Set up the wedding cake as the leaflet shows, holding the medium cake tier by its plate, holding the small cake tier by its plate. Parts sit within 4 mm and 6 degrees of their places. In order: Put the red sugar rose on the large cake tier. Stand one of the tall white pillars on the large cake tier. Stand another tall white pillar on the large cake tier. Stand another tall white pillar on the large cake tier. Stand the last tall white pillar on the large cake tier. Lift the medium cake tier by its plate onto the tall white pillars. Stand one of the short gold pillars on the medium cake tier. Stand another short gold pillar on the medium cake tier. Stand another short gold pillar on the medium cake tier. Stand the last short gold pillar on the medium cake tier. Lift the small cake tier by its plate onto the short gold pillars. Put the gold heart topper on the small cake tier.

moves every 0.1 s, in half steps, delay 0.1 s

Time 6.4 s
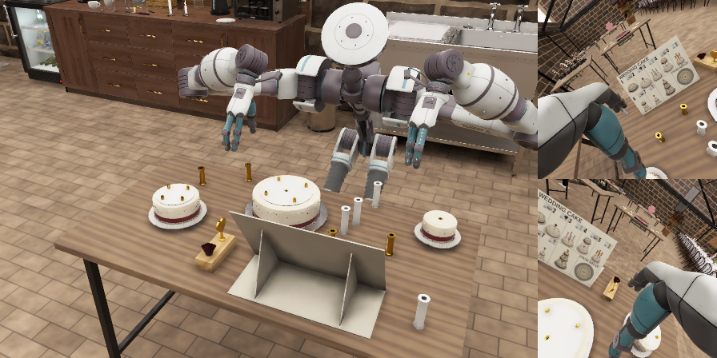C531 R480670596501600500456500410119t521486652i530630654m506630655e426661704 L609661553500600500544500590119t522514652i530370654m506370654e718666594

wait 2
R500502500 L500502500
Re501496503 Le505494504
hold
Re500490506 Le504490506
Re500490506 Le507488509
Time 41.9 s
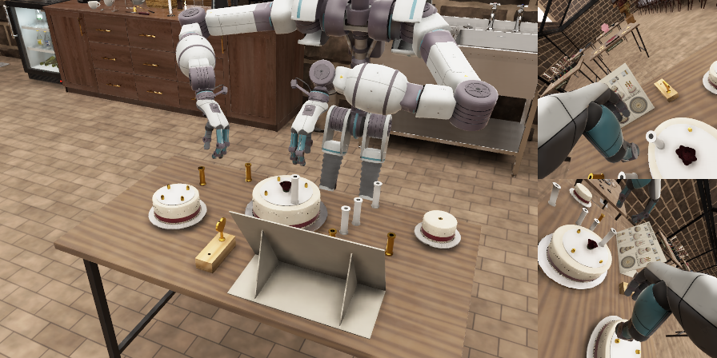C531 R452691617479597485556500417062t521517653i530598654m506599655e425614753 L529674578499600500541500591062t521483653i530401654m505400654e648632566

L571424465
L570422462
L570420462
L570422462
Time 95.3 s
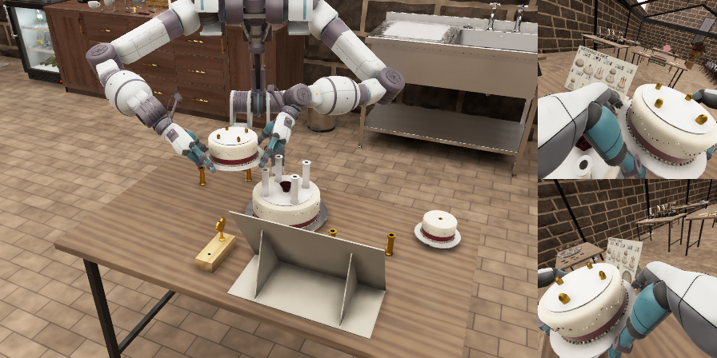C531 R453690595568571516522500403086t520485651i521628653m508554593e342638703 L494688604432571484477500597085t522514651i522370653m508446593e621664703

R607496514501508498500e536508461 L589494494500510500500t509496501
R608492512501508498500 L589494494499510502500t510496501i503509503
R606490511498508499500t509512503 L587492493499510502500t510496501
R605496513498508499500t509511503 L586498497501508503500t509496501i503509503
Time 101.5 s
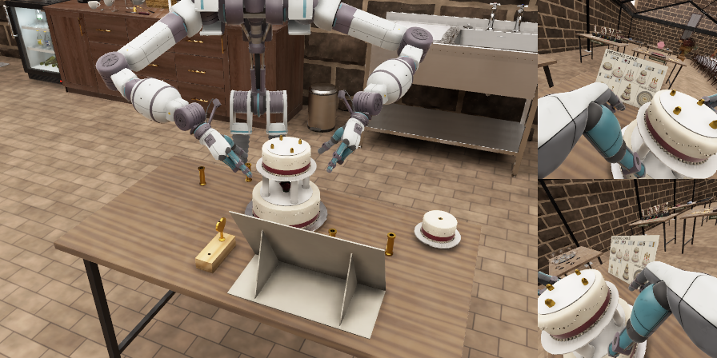C531 R480695596571569510513500401081t522487652i523624655m508554593e353643693 L551693604432573491487500599081t520512652i522375654m508446593e650631727

R494492498
hold
hold
hold
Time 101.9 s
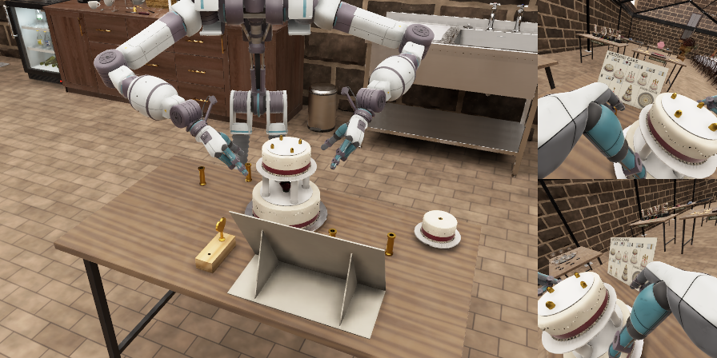C531 R478694596571570510513501401084t522486652i522627654m508554593e351642694 L553692604432573491487500599083t521514652i522375654m508446593e651629728

hold
hold
R500496500 L500496500
hold
hold
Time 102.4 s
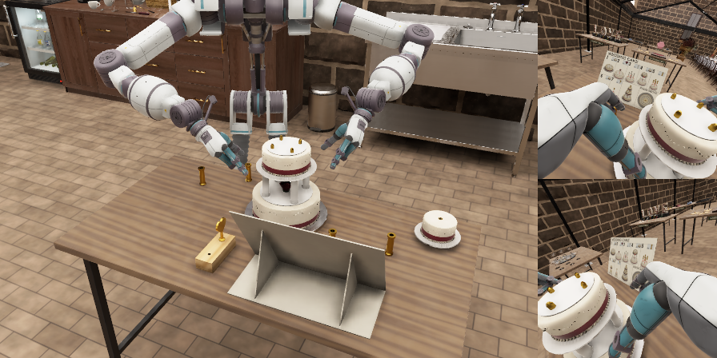C531 R478693596571569510513501401084t522486652i522627654m508554593e351642694 L553691604432573491487500599083t521514652i522375654m508446593e651629728

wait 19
Li502496499m500499509
Li504496499m499493532
Li507496499m498462555
Li506498500m498436550
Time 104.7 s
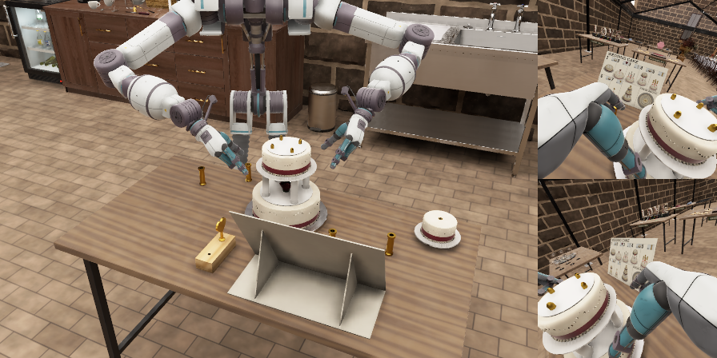C531 R478693596571569510513500401084t522486652i522627654m508554593e351642694 L553691604432573491487500599084t521514652i524373654m508446604e651629728

Li503497499m499440529
Li502496499m499463507
Lm500480500
Lm500488500
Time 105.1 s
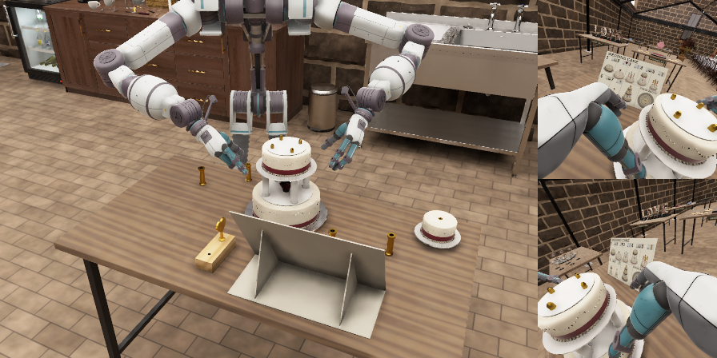C531 R478693596571569510513500401084t522486652i522627654m508554593e351642694 L553691604432573491487500599116t521514652i529373654m506381655e651629728

R497500501 L500498496t500493502i500502501m500504500
R485498505 L500488480500504494500t500489502i500507501m500512500
R468498508 L498476458499508487500t500487501i500510501m500512500
R448498515 L494460432498512478500t500488500i500510500m500508500
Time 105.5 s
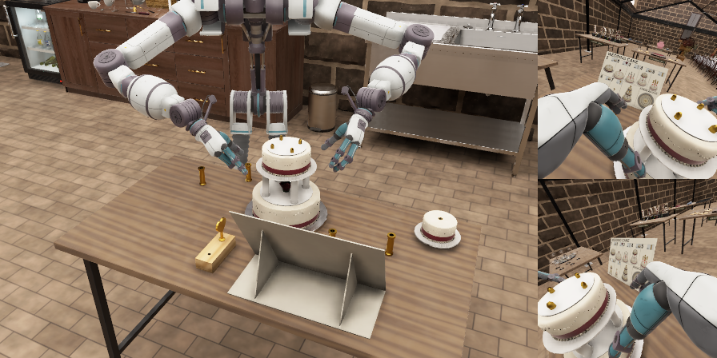C531 R477693596571570510513501401084t522486652i522627654m508554593e350641695 L553690603433573492488500599112t521509653i530374655m506379654e651629726

R436498519e459474535 L490456414497514471500t500490500i500510500m500508500e465504418
R433498520e458470539 L490462398497516466500t500490500i500510500m500510500e454504403
R438496518 L491480392497518466500t500490500i500511500m500511500e443508398
R453498515 L492514395497518466500t500489500i500510500m500511500e436516400
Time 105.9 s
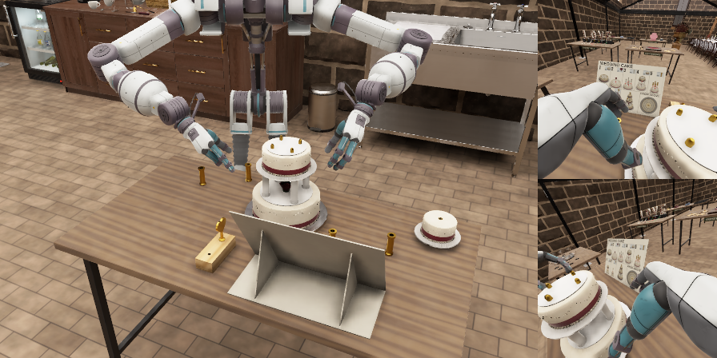C531 R467692599571570509513500401084t522486652i522627654m508554593e343637702 L552683589444583496497503600089t522496653i530386655m506388654e644630711

R466498510 L494548404497518466500t500490500i500510500m500511500e432520409
R482500506 L494578420498516464500t500491500i500510500m500512500e432524420
L492586430496516464500t500491500i500511500m500505500e433524431
L492594436495518465500t500493500i500505500m500505500e431526437
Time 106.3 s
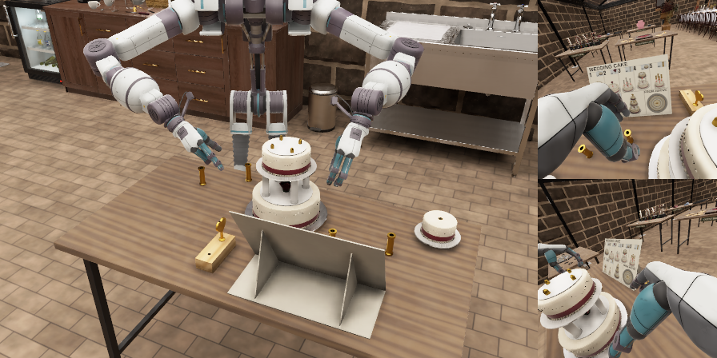C531 R458692602571569510513500401084t522486652i522627654m508554593e338634707 L551689569465594501511503599063t522484653i530399655m506402655e630633692

L493596439495518465500t500498500i500505500e430526440
L495592444494516467500t500497500e430522445
L493588454495514470500t500498499i500505499
L496570468495508481500t500491498i500508498m500504499
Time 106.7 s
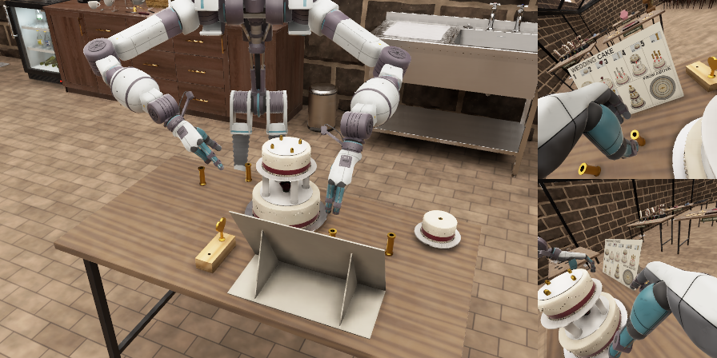C531 R458692602571570510513500401084t522486652i522627654m508554593e338634707 L551710554491600502526501597049t522477654i530408655m506408655e615638679

L499550482t500499500i500501500m500501500
L504528495499500497500i500498500m499500500
Li500496501m500498500
L500500500498500499500
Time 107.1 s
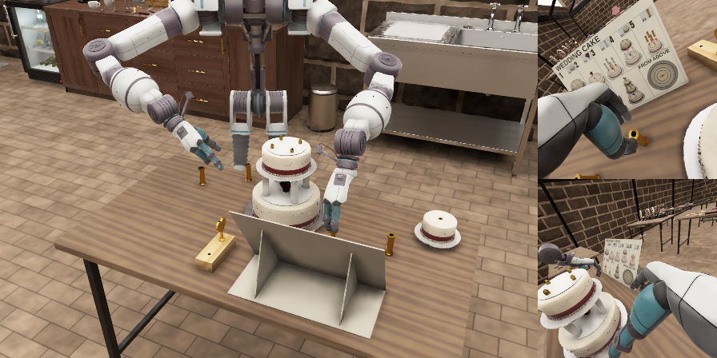C531 R458692602571569510513501401084t522486652i522627654m508554593e338634706 L550721549500600501529499596042t521473653i530411654m506410654e607642674

Lt500501500
hold
hold
hold
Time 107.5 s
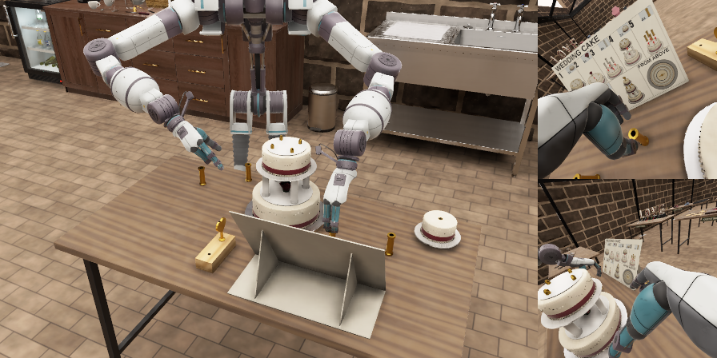C531 R458692602571569510513501401084t522486652i522627654m508554593e339634707 L550721549500600500530500596045t521475653i530409655m506409654e607642674

hold
R500502500 L501502498
hold
hold
hold
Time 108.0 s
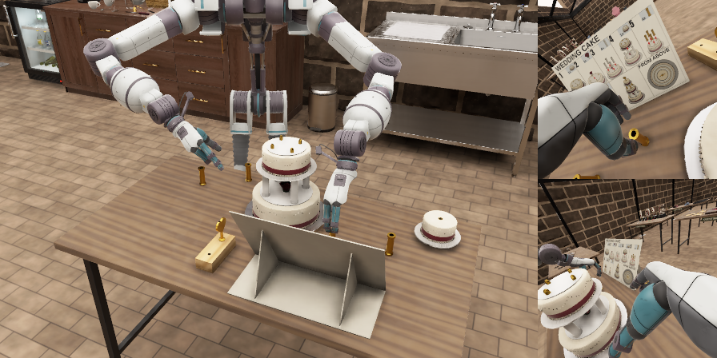C531 R458692602571569510513500401084t522486652i522627654m508554593e339634707 L550721549500600500529500596046t521475653i530409655m506409654e607642674

L502502501t500499500
L499516502t500496500i500504500m500503500
L499534502t500495500i500505500m500504500
L497548501t500495500i500505500m500504500
L500552500t500496500i500505500m500504500
